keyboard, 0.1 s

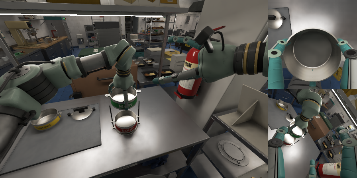R 122 119 314, -59 36 72, 67 -27 69, 142, tips 0 -82 147, 71 41 147, -71 41 147. L -54 324 432, -7 97 23, 72 -12 68, 136, tips 0 77 147, 65 -36 147, -66 -37 147. Base. Camera 570, 0 55 84, 100 0 0

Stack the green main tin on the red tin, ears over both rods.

L> x15
